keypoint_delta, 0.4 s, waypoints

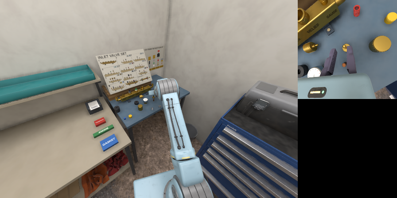R 63 573 819, -15 67 73, 98 0 20, 27. Head -13 38. Camera 1461, 0 62 78, 100 0 0

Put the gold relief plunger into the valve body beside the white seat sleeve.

R492526513513501503487501498 E500499
